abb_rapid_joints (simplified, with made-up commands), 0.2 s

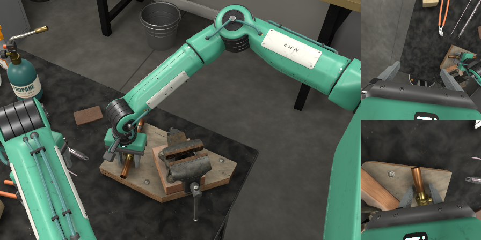R joints 94 20 -119 75 -76 63 -47, 680 -112 48, -1 5 -100, 99 13 0, 43. L joints 110 26 -97 70 106 -98 44, 700 169 368, 0 0 -100, 0 -100 0, 110. Torso joints 613. Camera 334 481 1116, 18 -59 -79, -95 -31 1
T_ROB_R: MoveAbsJ [94.1,20.4,-118.5,75.3,-76.2,63.0,-46.9], v10, fine, tool0;
T_ROB_R: g_MoveTo 42.9;
T_ROB_L: MoveAbsJ [110.3,26.0,-96.7,69.6,106.1,-98.3,43.7], v10, fine, tool0;
T_ROB_L: g_MoveTo 110.0;
Set_torso [612.6];

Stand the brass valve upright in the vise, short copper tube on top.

T_ROB_R: MoveAbsJ [94.2,20.5,-118.5,75.2,-76.1,63.2,-47.0], v10, fine, tool0;
T_ROB_R: g_MoveTo 4.5;
T_ROB_L: MoveAbsJ [110.2,25.9,-96.7,69.4,106.1,-98.3,43.6], v10, fine, tool0;
